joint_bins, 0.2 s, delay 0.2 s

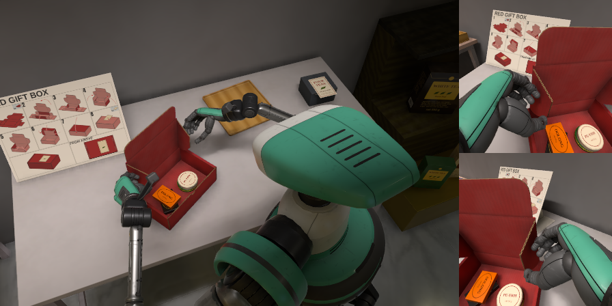R joints 24 42 -17 119 50 -56 51, 531 -121 185, 14 66 -74, 99 -6 13, 33, tips 15 24 125, 20 74 124, 4 69 125, -13 70 122, -27 72 110. L joints 34 58 -33 123 46 -47 72, 521 119 188, 18 -65 -74, -98 -13 -13, 32, tips 15 -24 125, 21 -72 124, 4 -69 125, -13 -70 122, -27 -72 109. Torso joints 247. Base. Camera -86 480 1174, 38 -49 -78, -78 -62 1

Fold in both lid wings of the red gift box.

135 128 124 114 161 133 83 79 128 128 128 128 128 128 128 128 128 128 128 128 128 128 128 135 129 121 115 169 142 73 79 128 128 128 128 128 128 128 128 128 128 128 128 128 128 128 128 128 128 128
